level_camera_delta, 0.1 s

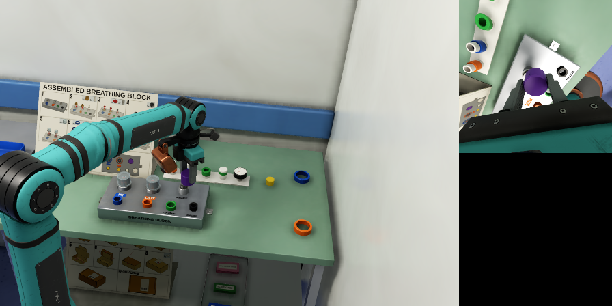R -80 920 1189, 0 100 0, 58 0 -81, 43. Base. Camera 1845, 3 57 82, 100 -5 0

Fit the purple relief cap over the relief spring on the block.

R485506513500493500494 B500500500
